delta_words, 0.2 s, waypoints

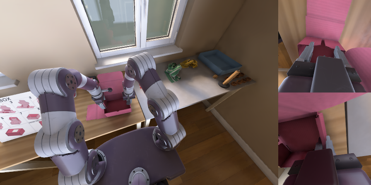R -84 685 403, -5 100 0, 97 5 23, 13. L -282 645 364, 0 100 2, -22 -2 97, 71. Base. Camera 1514, 0 81 59, 100 0 0

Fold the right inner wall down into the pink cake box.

R right 2 away 1 tipaway 0 close 8 L down 5 near 1 tipaway 0 B500500500
